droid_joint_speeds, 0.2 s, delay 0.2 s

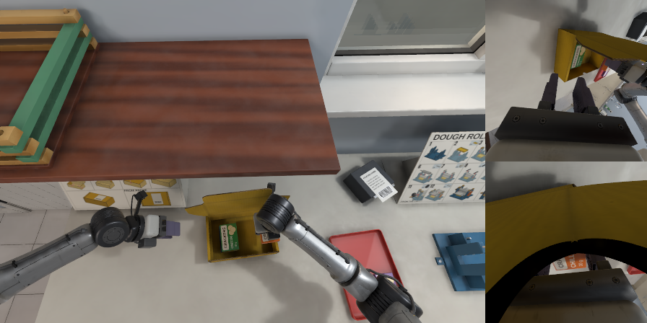R joints 16 19 -49 109 25 -105 46, 362 -81 117, 0 0 -100, 13 -99 0, 57. L joints 20 62 -58 118 77 -43 45, 344 210 158, 8 -64 -77, 10 -76 64, 28. Torso joints 517. Base. Head 0 63. Camera 223 0 846, 45 0 -89, 0 -100 0

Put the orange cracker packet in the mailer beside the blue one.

[0.00, -0.04, -0.02, -0.04, -0.03, 0.01, 0.01, 0.42, 0.00, 0.00, 0.00, 0.00, 0.00, 0.00, 0.00, 0.70, 0.000, 0.000, 0.000, 0.00, 0.00, 0.00]
